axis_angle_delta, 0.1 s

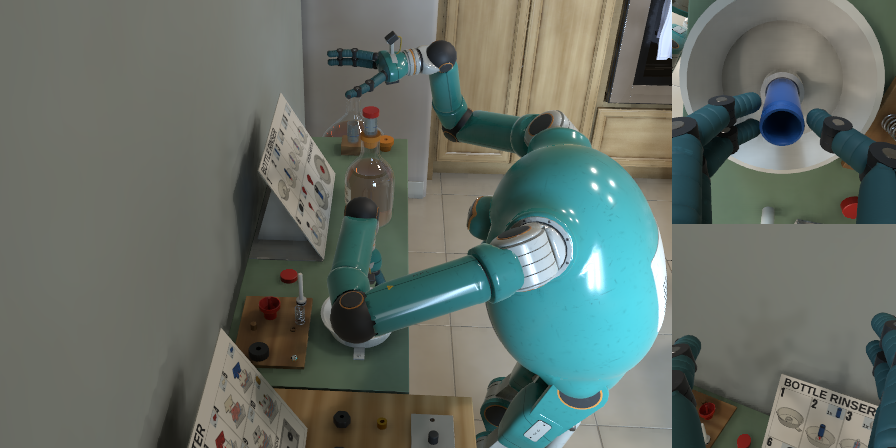R 522 -137 491, 83 55 -7, 55 -82 16, 126, tips 0 -75 146, 12 74 147, -12 74 147. L 394 128 79, 0 0 -100, 87 50 0, 34, tips 0 26 146, 12 -25 147, -12 -25 147. Base. Camera -11 1469 1269, 27 -77 -57, -95 -32 -1

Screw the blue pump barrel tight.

right position: 0.0 0.0 0.0
left position: 0.0 0.0 0.0; rotation: 0.00 0.00 -1.00 0.5; gripper: 2.8; thumb: 0.0 -0.5 0.0; index: 0.0 0.5 0.0; middle: 0.0 0.6 0.0
base: 0.0 0.0 0.0
